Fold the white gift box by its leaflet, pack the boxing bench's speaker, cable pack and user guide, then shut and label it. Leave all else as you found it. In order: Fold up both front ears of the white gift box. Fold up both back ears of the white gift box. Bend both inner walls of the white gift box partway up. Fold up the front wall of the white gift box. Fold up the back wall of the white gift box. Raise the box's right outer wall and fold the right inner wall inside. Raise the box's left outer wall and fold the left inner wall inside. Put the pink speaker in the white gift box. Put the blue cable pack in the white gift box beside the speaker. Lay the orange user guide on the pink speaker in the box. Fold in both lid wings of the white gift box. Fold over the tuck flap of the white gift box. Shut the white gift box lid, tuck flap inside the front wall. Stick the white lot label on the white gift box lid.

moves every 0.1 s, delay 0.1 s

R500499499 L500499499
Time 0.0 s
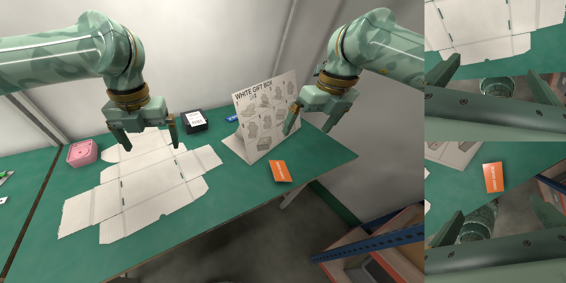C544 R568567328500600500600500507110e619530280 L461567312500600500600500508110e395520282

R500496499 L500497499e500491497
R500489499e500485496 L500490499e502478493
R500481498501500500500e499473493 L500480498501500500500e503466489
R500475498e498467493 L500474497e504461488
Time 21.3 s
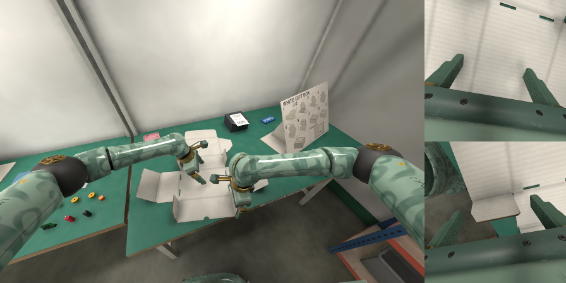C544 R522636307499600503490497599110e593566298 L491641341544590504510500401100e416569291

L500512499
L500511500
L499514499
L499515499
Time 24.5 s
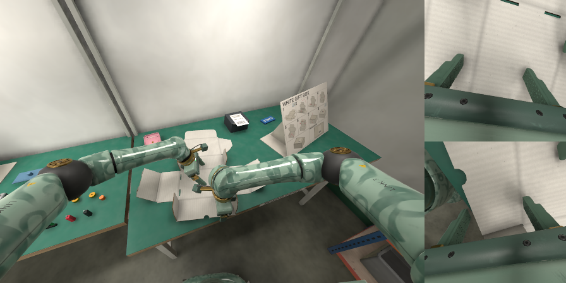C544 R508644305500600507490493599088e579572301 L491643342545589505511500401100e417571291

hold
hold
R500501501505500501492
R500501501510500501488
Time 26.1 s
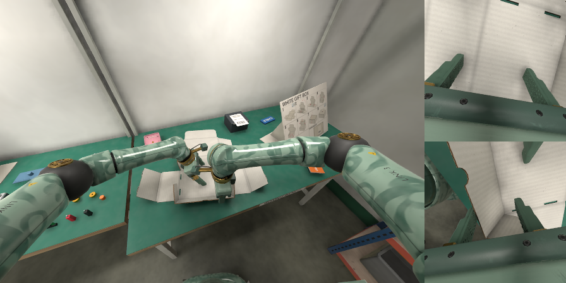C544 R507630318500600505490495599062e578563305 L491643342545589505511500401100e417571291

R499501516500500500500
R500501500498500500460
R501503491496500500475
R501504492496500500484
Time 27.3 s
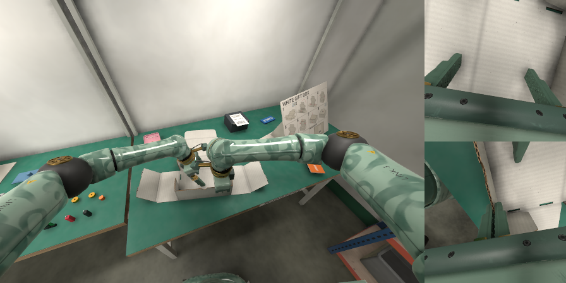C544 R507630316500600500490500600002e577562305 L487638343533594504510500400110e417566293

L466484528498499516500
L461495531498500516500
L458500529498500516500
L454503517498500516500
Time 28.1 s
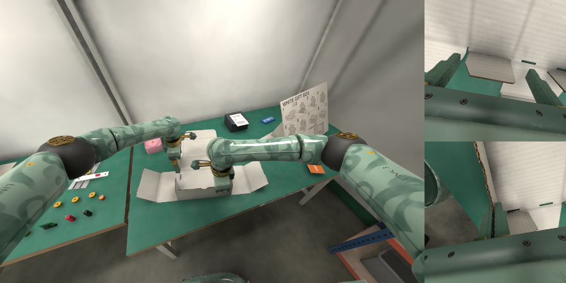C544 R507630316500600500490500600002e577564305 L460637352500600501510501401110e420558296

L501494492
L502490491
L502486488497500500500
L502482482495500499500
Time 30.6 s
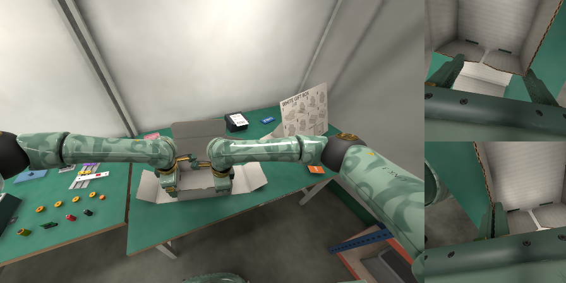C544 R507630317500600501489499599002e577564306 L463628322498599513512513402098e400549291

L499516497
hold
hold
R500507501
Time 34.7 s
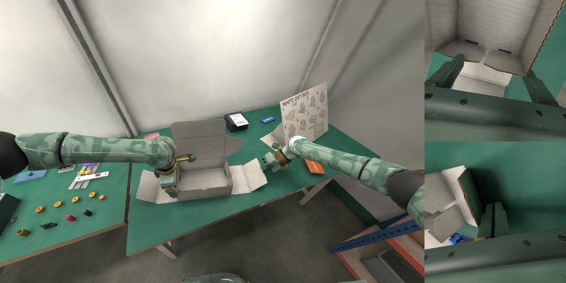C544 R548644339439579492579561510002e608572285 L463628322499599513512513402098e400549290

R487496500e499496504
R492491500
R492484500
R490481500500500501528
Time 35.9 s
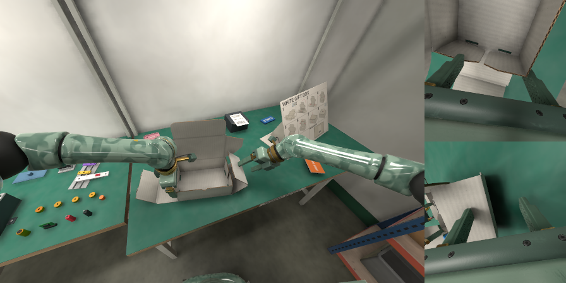C544 R534626342439575523579561509076e616564281 L463628322499599513512513402098e399548290

R465483504512508502500
R461493502509507501500
R463502501505505501500
R467507500502502499500
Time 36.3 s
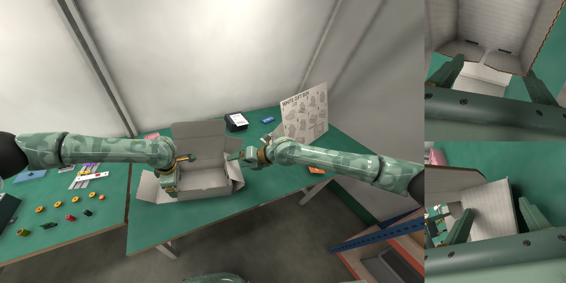C544 R520622343440570539578561510076e611568284 L463628322499599513512513402098e399548290

R476511499501500493500
R483514499501500487497
R487516500501500483500
R489517500501499482496e474501518
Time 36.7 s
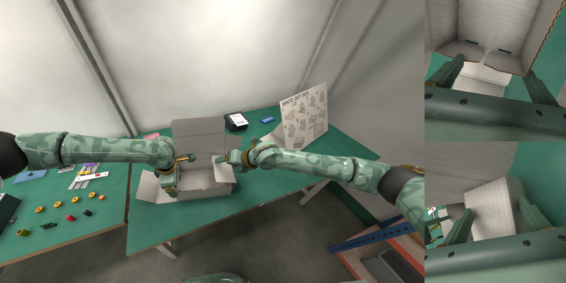C544 R511626342453578542587548510074e602572290 L463628322499599513513513402099e399549290

R492519501502499483500
R495521501502499484490
R500520502501500484500
R499520501500500484490
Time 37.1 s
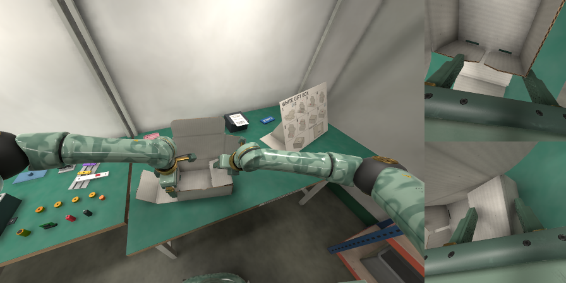C544 R511630342471585545596526512062e592572296 L463628322499599513513513402099e399549290

R502518503500499485490
R503518502500499487479
R507514503501499487500
R504513502500499487500
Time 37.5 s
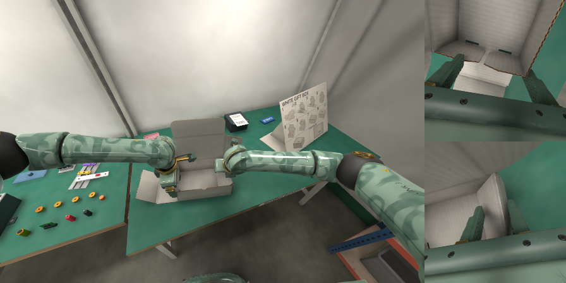C544 R513634343491588547599504512033e585572299 L463628322499599513513513402099e399549290

R508512502500500485500
R512510503501500483500
R513511503501500480500e479499507
R514512503501500480503e478500506
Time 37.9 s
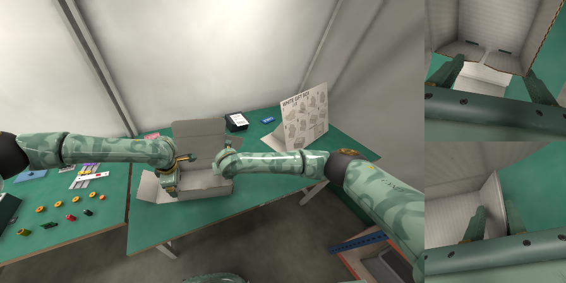C544 R516636343510586549598482512032e578572302 L464628322499599513512513402099e400549290

R513514503500500483500 L498514497
R511515503500500488500 L498511497
R510515503 L498509498
R509514502 L498507499
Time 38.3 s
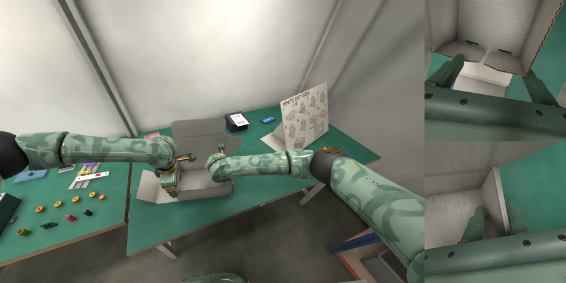C544 R519639343525582551593465512036e573573302 L464627322499599512512512401099e400548290

R509515502 L499507499
R509517502499500497497
R509517502499500498509
R509517502499500498490
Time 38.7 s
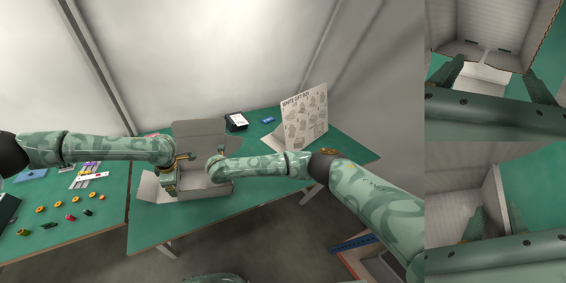C544 R519640343526582551592463511035e572574302 L463627322499599510512510401098e400548291

hold
R508516503500499498503 L500508499
R508516503
hold
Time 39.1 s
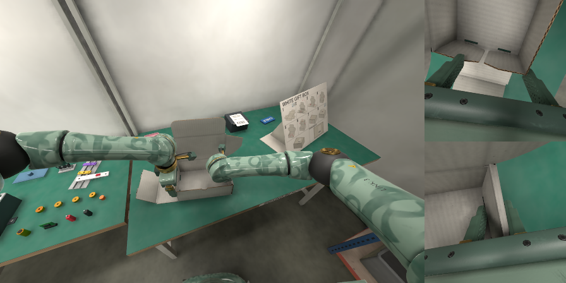C544 R520641343525584549593466512035e573574302 L463627322499600510512510401099e400548291

hold
hold
R507515504 L500506500
R507516504 L499505502
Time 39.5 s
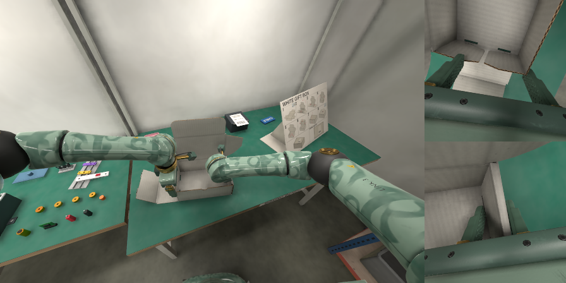C544 R520641343526583549592464512035e573574302 L463627322499600510512510401099e400548291

R507518504 L499504502
R508519504
hold
R508518504503500499497 L500505502
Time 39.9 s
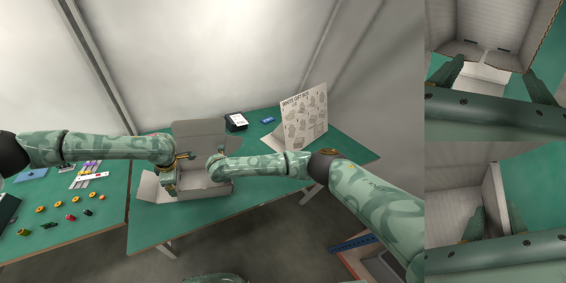C544 R520641343526583549592463512036e572574302 L463627322499600509512509401098e400548291

hold
hold
R507518504502500499490
R507518504502500499490
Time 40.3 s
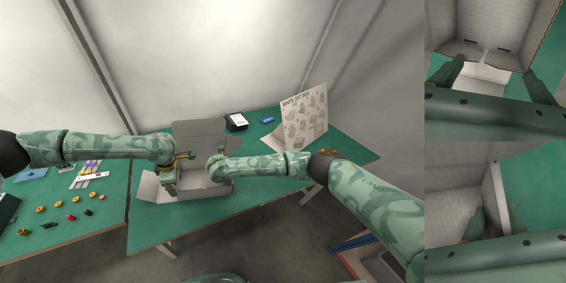C544 R520641343525584549593465512032e573574302 L463627322499600509512509401098e400548291

R508518504502499497503
hold
hold
R506504504503500498511 L500501502497500500512
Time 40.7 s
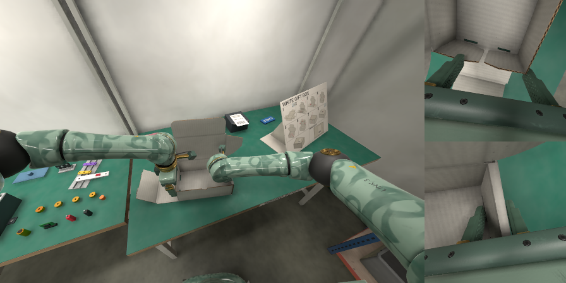C544 R520641343525584548593465513035e573574302 L463627322499600508512508401098e400548291

R505492503502500502500 L500495502
R501485503502500508490 L500485501
R496482501501500513480e520489499 L500477497499498500500
R494486498499500517500 L488482491498491497500
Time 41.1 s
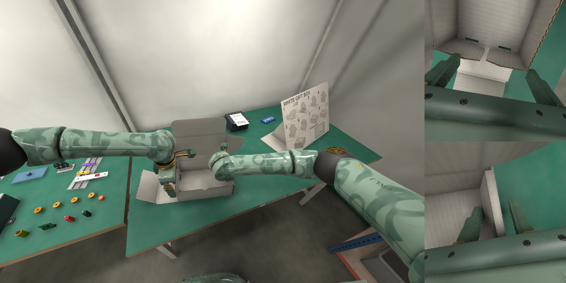C544 R519636342516586549596475512026e579571301 L463621321499600506513506401110e399544289

R495492499498500517482 L475492488496483495500
R495497500498500515500 L464499485493476492500
R496501499499500512500 L459502483492471491460
R498503499500500506497 L456504483492469491460
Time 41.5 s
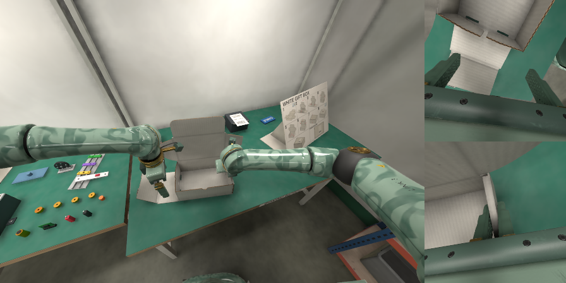C544 R517634342495589546599499512009e588571298 L449619315509600499544496411104e385543278

L455506486493469491460
R501502500 L455509491493469491460
R500503500 L455511497493469491460
L456514505492469491472
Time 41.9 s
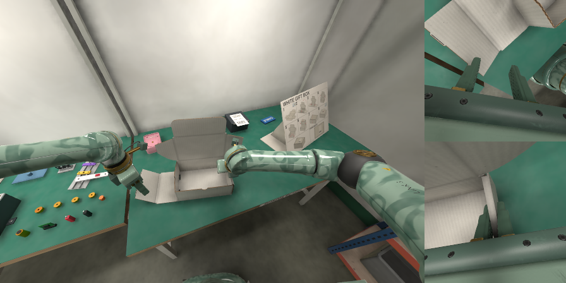C544 R517634343494588546599500513009e588571298 L430623312523597496578479441024e372545262

L459517512492469491500
L466523517493469491500
L475529519493469491500
L491535518493469491500
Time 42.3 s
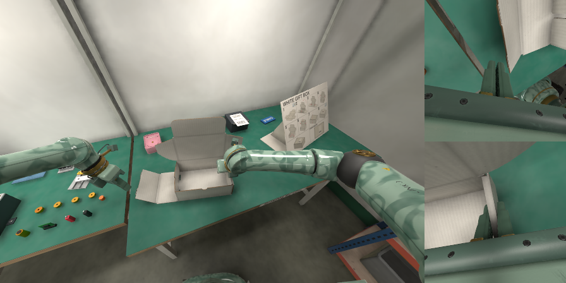C544 R517634343494589546599500513009e588571298 L416630317536593499591464478003e370550257

L507535515494472492500e509517511
L510524509497482495500e507510509
hold
hold
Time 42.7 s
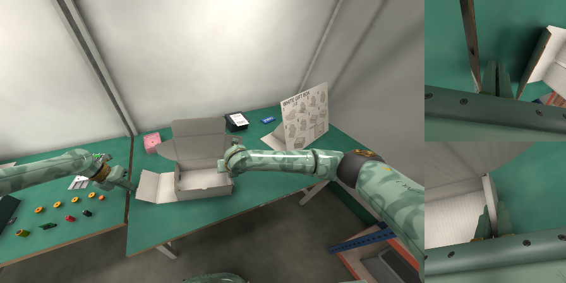C544 R517634342494589546599500512009e588571298 L417642322545589505588455511003e372554260

hold
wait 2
L501500500
hold
L501500500
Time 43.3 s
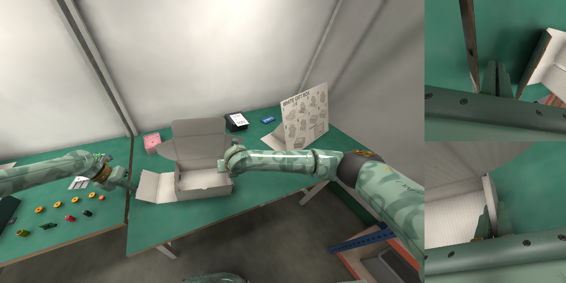C544 R517634343495589546599500512009e588571298 L417642322545589506588455511003e373554260

hold
hold
L514501503501499492500
L528503505501499484500
L537504505501500486500
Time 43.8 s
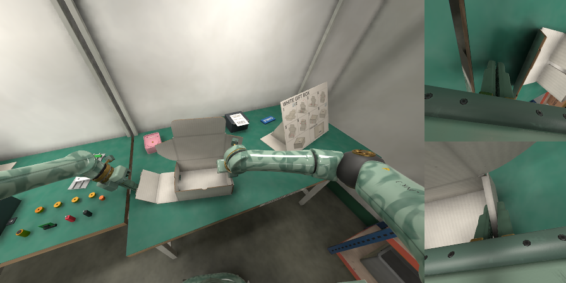C544 R517634343495589546599500512009e588571298 L423643323555583507583445511003e374558261

L539503505501500492500
L532502504501500496500
L521500502
L512494501
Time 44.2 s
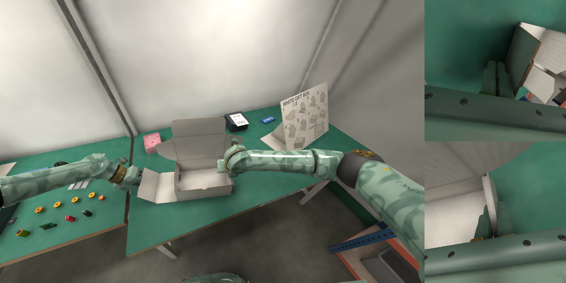C544 R517634343495589546599500512009e588571298 L437643325561579507578438510002e377562264

L508489501
L508483501
L510480502501500500528
L509480503502498500500
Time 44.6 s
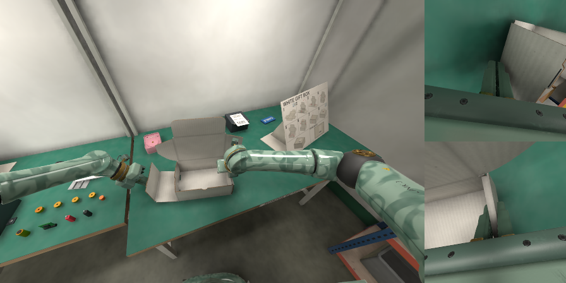C544 R518634343495589546599499512009e588571298 L439636326561579508578439510029e376558265

L508483504505496500540e495488498
L506488506508494501530
L506490508510492502519
R499502499 L507488510511490502500
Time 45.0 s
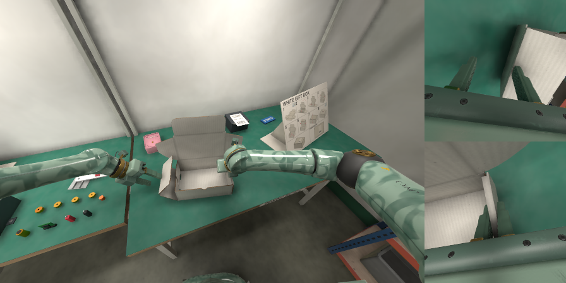C544 R518634343495589546599499511009e588571298 L442631328559578521578439510076e374554263

L511485511512489502500
L518481511513490502500
L524478511512491502500e502500503
L530482511511492502500e506517504
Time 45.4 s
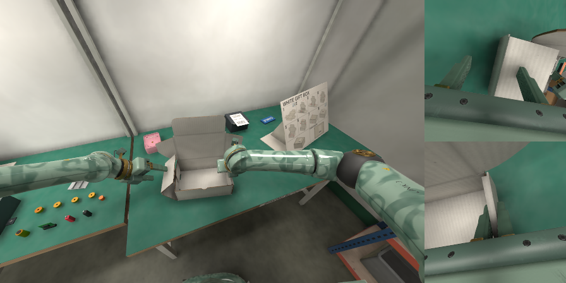C544 R517634343495589546599500512009e588571298 L450623332551574544579439510076e373550263

L533491512510492501500e511527508
L534499511507494500500e516526513
L532505507504497500500e518521516
L526509504501499506500
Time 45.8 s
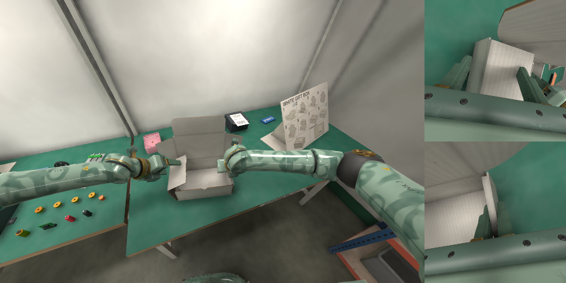C544 R517634343495589546599499512009e588571298 L464623336547570553579439510076e379560268

L517511502498500512497
L511511502498500516500
L507512501498500518495
L504513500497500519500
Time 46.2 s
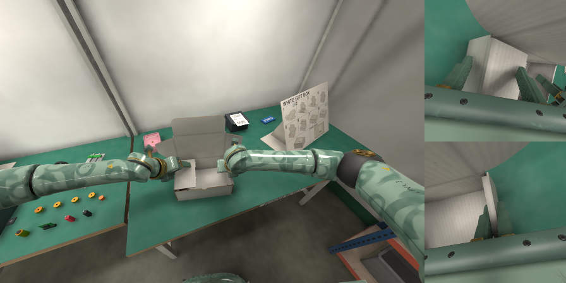C544 R517634343495589546599499512009e588571298 L469628336529581551591460512071e388561278

L501514500497500518490
L499514500498500517500
L498515499498501516490
L495512499497500515486
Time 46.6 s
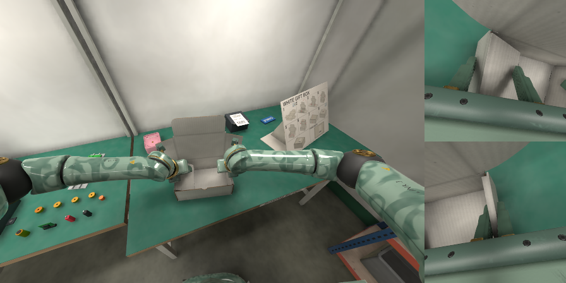C544 R518634343495589546599499512009e588571298 L468632337510586549597481512051e398561285

L494511499497500514481e519497512
L492508499498500513500e516496510
R497502498500499501500 L492508498498500513497
L488506498497500515500
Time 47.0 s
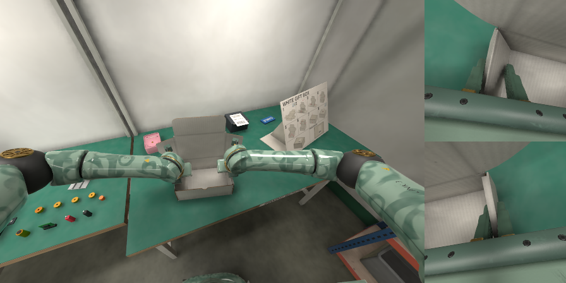C544 R517634343495588546599499511009e587571298 L465635336492588547599502513030e405560289

R498502499 L486506498497500517500
L486506498497500519500
L487507498497500519505
L488509499497500516500
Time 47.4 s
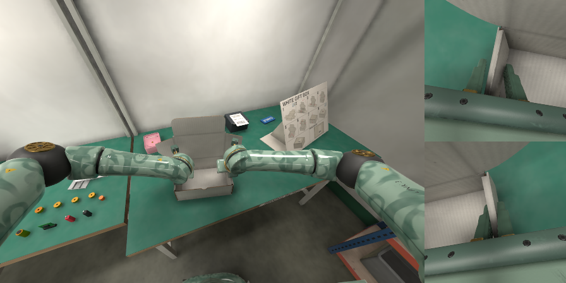C544 R517634343495588546599499511009e587571298 L461637335468584544595530512036e413560293

L490510499498500511500
L491511499499499507500
L491513498
L491514498
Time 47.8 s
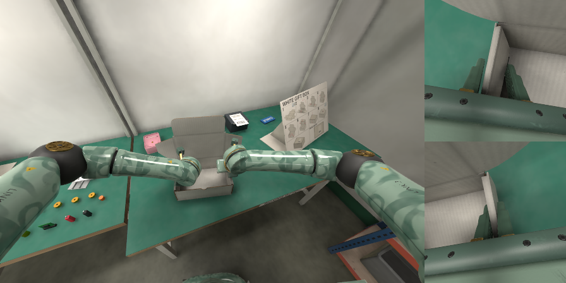C544 R517635343495588546599499511009e587571298 L460639336462582543592536512036e417561295

L490515498
L489517498
L489518498499500501497
L489518499499500501508
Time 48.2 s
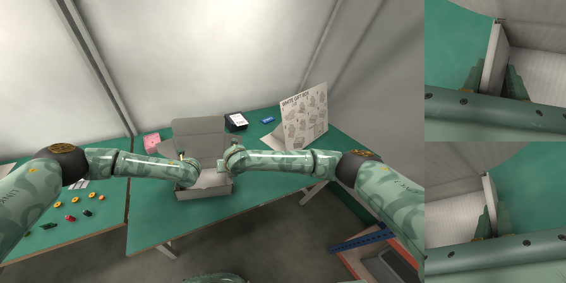C544 R517635343495588546599499511009e587571299 L460640336462582543592536512036e417562295

hold
hold
hold
hold
L493504501500500500510
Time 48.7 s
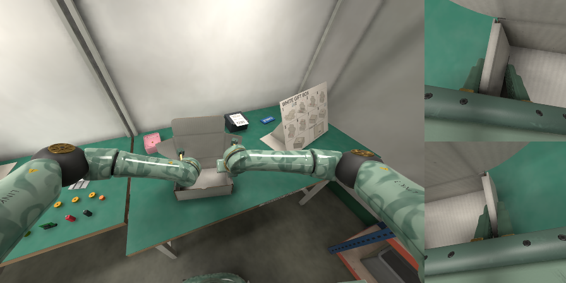C544 R517634343495588546599499511009e587571298 L459641335462583542592536511046e417562295

R498501501 L495493503500500498500e494492501
R491501509500496501500 L491490506502498498500e492490501
R484501519500492501500 L487495506502494499500
R478501526500489500500 L482499507501491500500
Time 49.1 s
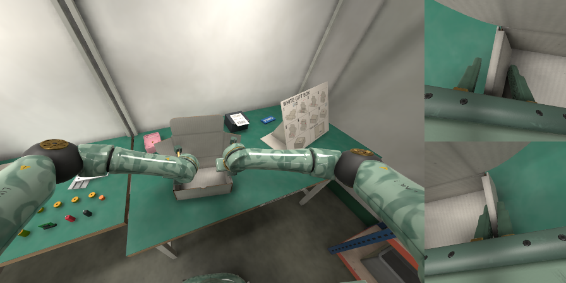C544 R513634348492589546598500519009e585571299 L456637337461583540592535518046e416559294

R475501529500488500500 L480500508500490500490
R476501527500490501500 L481500508500490500500
R480501522501492501500e480496506 L485500506500491500500
R489501513 L491500503
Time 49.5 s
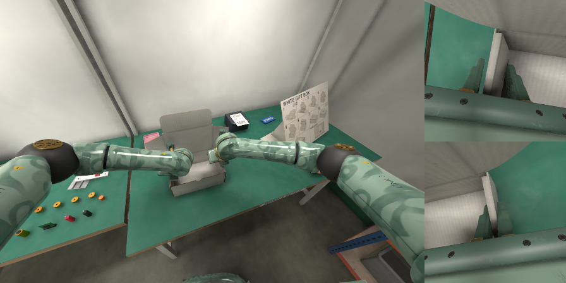C544 R504634358485589544595500532009e576570303 L449638340456583534589535530036e414559294

R497501505501498500500
hold
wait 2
R501501500
hold
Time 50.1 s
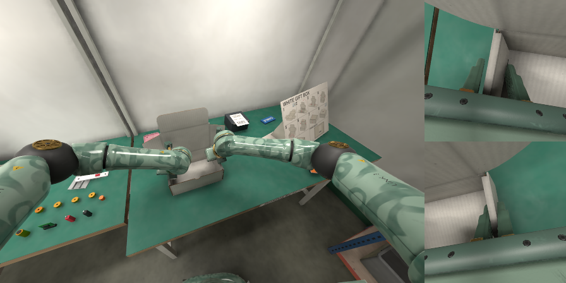C544 R503634359485589544594500533009e574569303 L449638340456583534589535530036e414559294

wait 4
L499500500
hold
hold
R501501500500500500519 L499500500500500500516
hold
hold
L501499499
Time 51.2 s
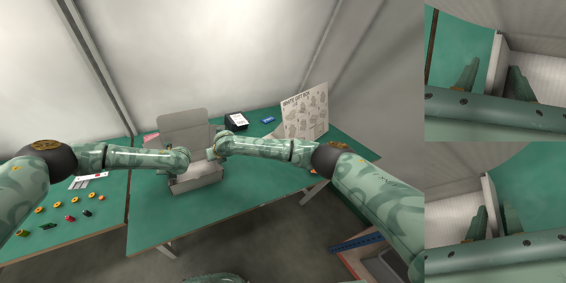C544 R504635359485589544594500533028e574569303 L448638340456583534589535530052e413559293

R501493499 L499499497
R500481500 L495499495500499501500
R500471500 L496495496501498498500
R500469500 L503487499503499492500
